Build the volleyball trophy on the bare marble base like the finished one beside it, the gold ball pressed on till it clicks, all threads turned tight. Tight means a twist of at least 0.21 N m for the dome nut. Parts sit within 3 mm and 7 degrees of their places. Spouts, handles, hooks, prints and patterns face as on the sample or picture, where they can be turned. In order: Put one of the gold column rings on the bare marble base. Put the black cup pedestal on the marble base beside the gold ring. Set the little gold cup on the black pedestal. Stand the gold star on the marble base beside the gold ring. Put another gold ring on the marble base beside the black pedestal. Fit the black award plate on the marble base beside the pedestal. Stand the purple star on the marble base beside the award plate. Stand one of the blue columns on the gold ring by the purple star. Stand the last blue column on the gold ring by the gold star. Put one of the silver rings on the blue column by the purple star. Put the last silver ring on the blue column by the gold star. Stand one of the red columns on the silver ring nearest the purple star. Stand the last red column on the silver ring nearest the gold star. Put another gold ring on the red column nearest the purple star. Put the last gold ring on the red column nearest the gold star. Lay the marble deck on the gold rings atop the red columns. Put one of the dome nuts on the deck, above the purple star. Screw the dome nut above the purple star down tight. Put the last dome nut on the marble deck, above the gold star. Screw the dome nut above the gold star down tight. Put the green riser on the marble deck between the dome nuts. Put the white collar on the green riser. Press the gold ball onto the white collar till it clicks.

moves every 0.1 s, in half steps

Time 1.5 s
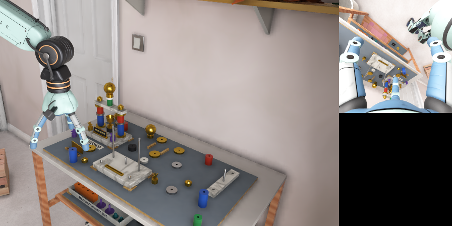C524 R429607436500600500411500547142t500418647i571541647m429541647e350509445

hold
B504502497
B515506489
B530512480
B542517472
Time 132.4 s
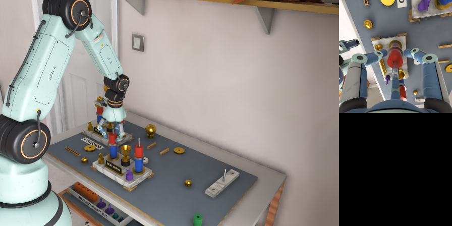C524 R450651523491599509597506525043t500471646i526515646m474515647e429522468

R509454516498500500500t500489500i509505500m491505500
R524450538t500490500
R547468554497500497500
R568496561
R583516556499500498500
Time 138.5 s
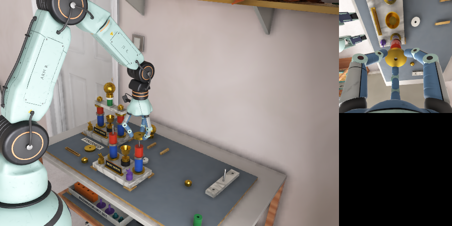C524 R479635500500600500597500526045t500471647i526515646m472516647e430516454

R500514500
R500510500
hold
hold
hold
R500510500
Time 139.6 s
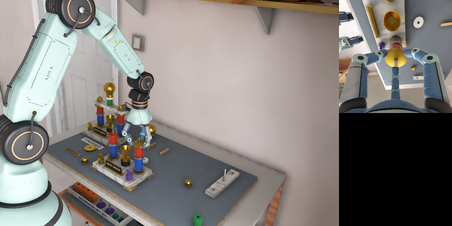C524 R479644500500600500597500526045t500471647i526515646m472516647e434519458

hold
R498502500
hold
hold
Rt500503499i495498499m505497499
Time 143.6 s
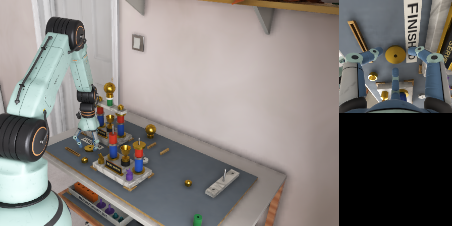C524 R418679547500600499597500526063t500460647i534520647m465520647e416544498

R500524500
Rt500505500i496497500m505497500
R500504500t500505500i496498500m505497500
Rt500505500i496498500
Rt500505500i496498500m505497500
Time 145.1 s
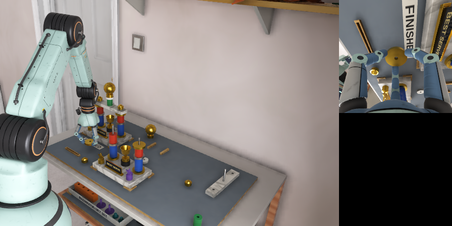C524 R419670547500600500597500526044t500471646i528516646m474515646e416540495

R515406487t500506499i492496498m507496498
R523406481
R535412473t500505498
R545416465
R552426461t500505498i493496498
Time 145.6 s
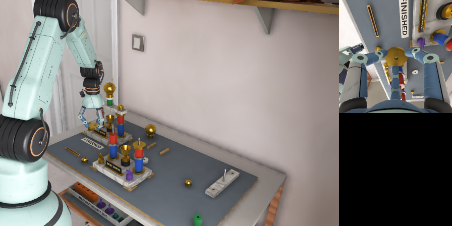C524 R428646540500600500596500527045t500471646i528516647m474515646e418525478

R557430456
R560436452m506497498
R563442451
R568454448
R565472449
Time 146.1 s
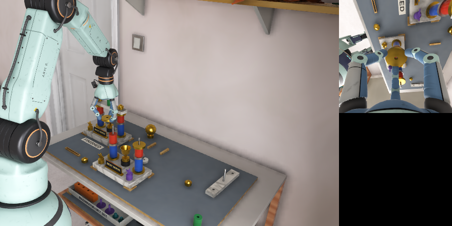C524 R445630527500600500596500526045t500471646i528516647m474515646e420516462

R547500464
R524524483
R507522496
hold
hold
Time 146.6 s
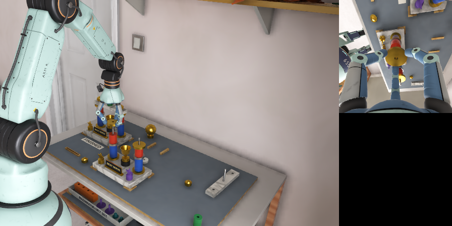C524 R450633523500600500596500526045t500471646i528516647m474515646e422516460

hold
R500506500
R500512500
R500514500
R500514500
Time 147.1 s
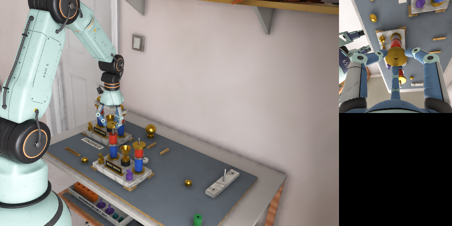C524 R449636523500600500596500526045t500471646i528516647m474515646e423517462

R500510500
hold
hold
hold
R500510500
R500522500
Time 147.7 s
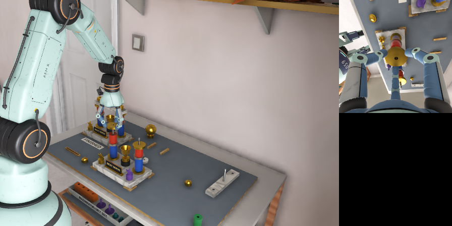C524 R449637523500600500596500526045t500471646i528516647m474515646e423517463

R500532500
R500534500
R500528500
R498518500
R500508500
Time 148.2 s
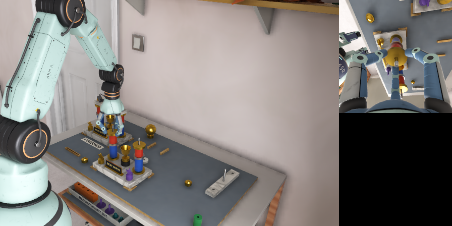C524 R449645523500600500596500526045t500471646i528516647m474515646e425520467

R500502500
Ri492497498
hold
R500500500500502500500t500504499i494497498m505498499
Rt500501500i498499500m502499500
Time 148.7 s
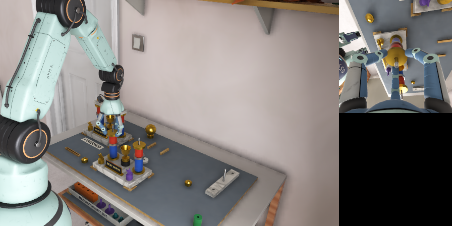C524 R449645523500600500597500526045t500471646i527517647m473515646e425520467

R500500500500502500500t500499500i501500500m499500500
Rt500497500i503501500m497501500
Rt500495500i505502500m496503500
Rt500492500i506503500m494504500
Ri503502500m496503500
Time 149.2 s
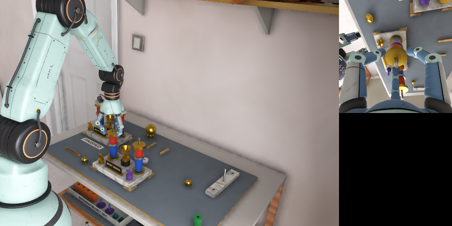C524 R449645523500600500597500525056t500465647i532519647m469518647e425520467

hold
hold
R500484500500502500500
R502462499t500498500i502501500m498501500
R528450492500508500500t500496500i504502500m496502500
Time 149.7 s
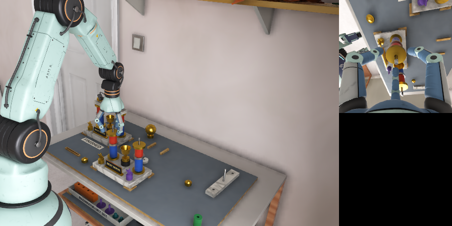C524 R450641523500600500597500524062t500461647i534520647m466520647e424519465

R562450482500516500500t500496500
R588466475500520500500
R599488472500522500500
R605502471498522500500
R607510472498522500500
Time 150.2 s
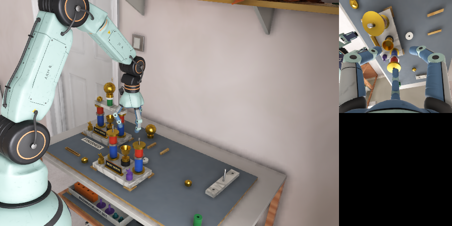C524 R473634516500600500600500506069t500457647i537522647m463521647e431519461

R605512471500522498500
R605514471500524498500
R603516471500524498500
R605518471499522498500
R605520471499522498500
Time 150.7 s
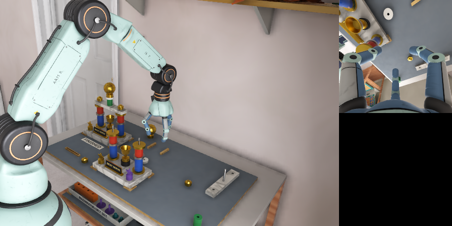C524 R502638508500600500599500484069t500457647i537522647m463521647e445526463

R605522471500522498500
R605522471500524498500
R603522473500524500500
R605526473500524500500
R605528473500522498500
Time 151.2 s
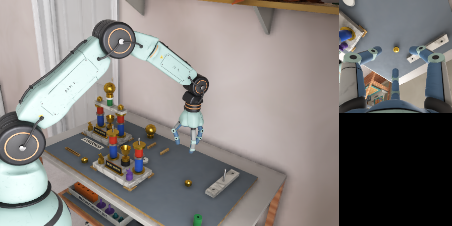C524 R528644500499600500594501465069t500457647i537522647m463521647e464540464

R602530475499522498500
R602534475499522498500
R600540476500522498500
R595548479500522498500
R582564484500520498500
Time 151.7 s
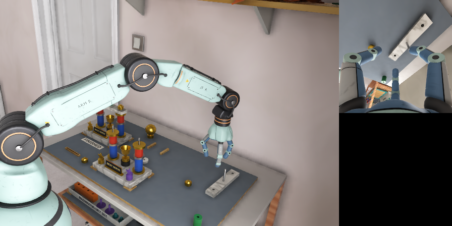C524 R558655493499600499583500444069t500457647i537522647m463521647e482565462

R564580488500518498500
R541578493500514498500
R519564498500510498500
R505540503
R501516502500502498500
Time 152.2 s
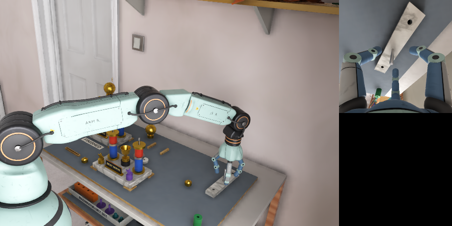C524 R567672491499600500576500435069t500457647i537522647m463521647e489588461

hold
hold
R500516502
R499534504t500505500i496497500m505497500
R500542502
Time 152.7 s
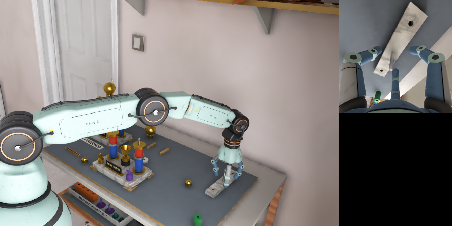C524 R567676491500600500575500434068t500458647i536521647m464521647e489590462

R502534500t500505500i495497500
R500520500t500505500i495497500m505497500
Rt500505500i495497500m505497500
R500500500t500505500i495497500m505497500
Rt500499500i500500499m505497500
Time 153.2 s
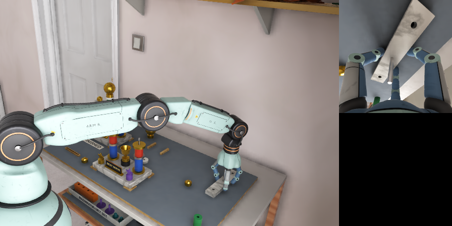C524 R568681491500600500575500434054t500465647i530518647m470518647e490593462

Rm505496499
Rm505496499
Rm505496499
Rm505496500
Rt500504499i497498500m504497499
Rt500511497i489494497m510493495
Rt500517495i482490494m517489491
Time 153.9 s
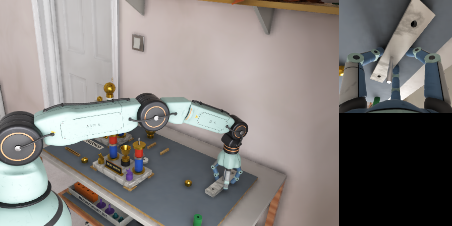C524 R568681491500600500575500434048t500463647i528516646m477515647e490593462

Rt500517495i484490494m517488492
Rt500519494i489490495m513487493
Ri494490497m509486495
Rt500518495i495490497m507486495
Ri496489497m507485495
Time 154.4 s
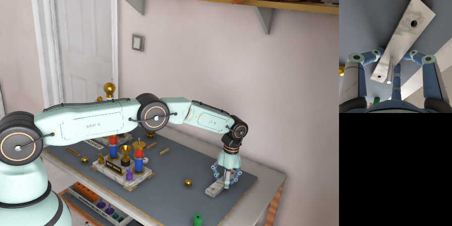C524 R568681491500600500575500434039t500464646i520515644m483515645e490593462

R500496500500498500500
R500478500500496500500i496488497m506484495
R496454501500494500500
R483424504500484500500t500519494i496489497m505484495
R465408508500474500500
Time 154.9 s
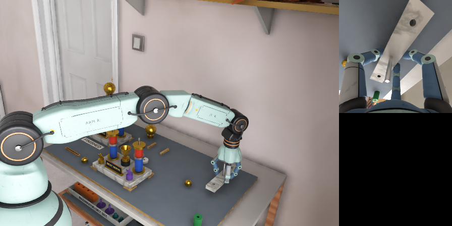C524 R566672492500600500580500440039t500463647i520513644m483513645e488584462

R444412512500466500500i497489497m504484495
R425430513500464502500
R416442517500464502500i498489497m503484495
R415450519500462500500i490493495m512490493
R416456517500462500500
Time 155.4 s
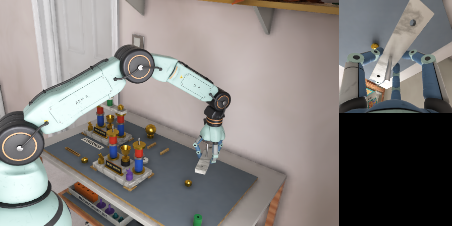C524 R547654496501600500595499470039t500463647i520513644m483513645e474553464

R414460517500464502500
R413464519500462502500
R413464519500462502500i494492496m509487493
R412464518500462502500
R413466519500464502500
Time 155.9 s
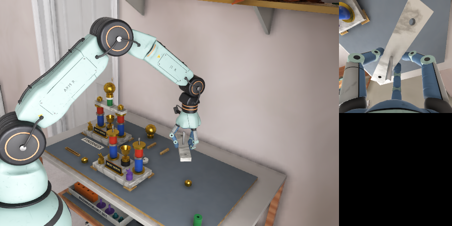C524 R523644501501600500600499505036t500464647i517514643m486514644e458535464

R413468519500464502500
R415468519500462502500i495491496m508486494
R415470519500462502500
R413470519500462502500
R412472518500464502500
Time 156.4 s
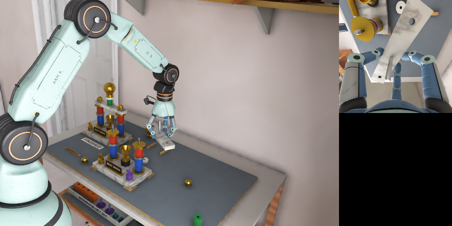C524 R499636506501600500591499540036t500463647i517513643m486514644e443524461

R412472518500464502500i495491497m507485494
R413474519500462502500
R413476519500462502500
R413482519500464502500
R418492516500466502500
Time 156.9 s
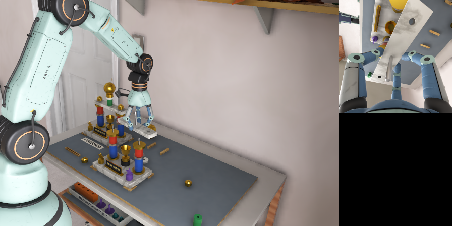C524 R475630512501600500572500570036t500463647i517513643m486514644e429517457

R440510513500472502500i496491496m506484494
R465524508500482502500
R487518503500492502500
R498504501
hold
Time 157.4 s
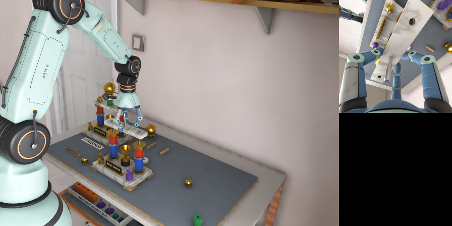C524 R466633514500600499560500580036t500463647i517513643m485514644e427516458

Ri497491498
hold
R504504501499504504500
R506510501498506508500
R505514503
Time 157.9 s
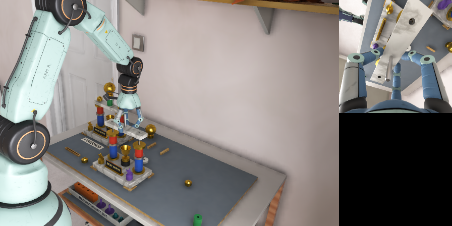C524 R467635514497600499563503578036t500463647i517513644m485514644e428518459

R502512500i497491497m505484495
R498506500
hold
hold
hold
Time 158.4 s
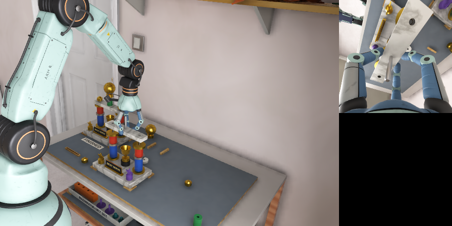C524 R467637514497600499563503578036t500463647i517513643m485513644e429518461

R500512500498500500500
R498526500
R498528500
R500522498i498491498m505483494
hold
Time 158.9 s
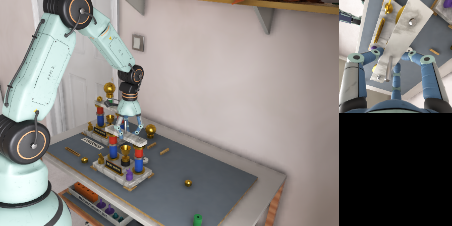C524 R467642514497600498563504578036t500463647i517513643m485513644e431520464

R500502500
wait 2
R500500500t500515496i498495499m506491496
R500500500500498498500t500505499i500498500m501496499
Rt500499500i501500500m499500500
Rt500497500i503501500m497501500
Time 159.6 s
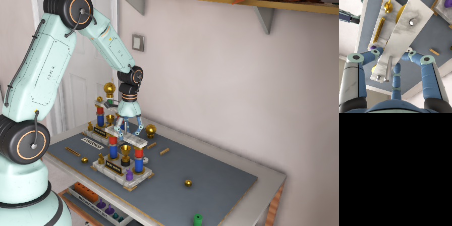C524 R467643514498600498562503578038t500461647i517513644m484514644e431520464

Rt500496500i505502500m495502500
Rt500491499i517508502m481508501
Rt500493499i516507502m482507502
R500486500t500500499i512505502m487505502
R500464500t500505500m495501501
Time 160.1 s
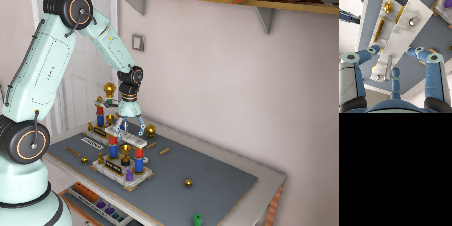C524 R467642514498600498562503578068t500453646i533520646m466521646e431520463

R500436500t500505500m498500500
R500412500i501500500
R500410498i501500500m499500500
R500430498t500501500
R500460500
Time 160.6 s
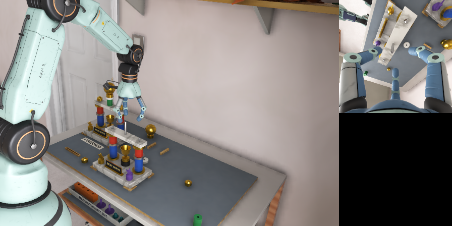C524 R467623514498600498562503578067t500458646i535521646m464521646e424514454

R500484502
hold
hold
hold
B500503500
B500509500
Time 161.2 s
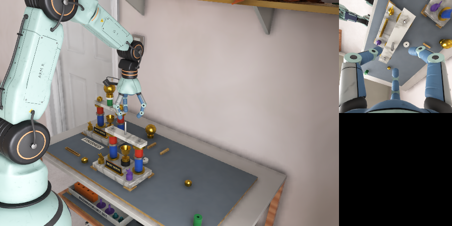C524 R467620514498600498562503578067t500458646i535521646m464521647e423514454

B500518500
B500524500
B501526500
B501522500
B500515500
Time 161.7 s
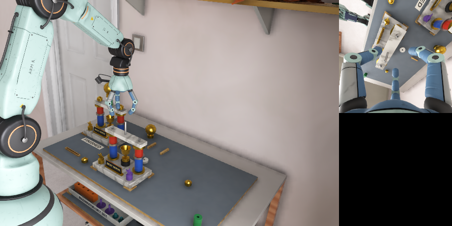C524 R457620522498600498562503578067t500458646i535521646m464521647e414514461

B500506500
hold
hold
hold
hold
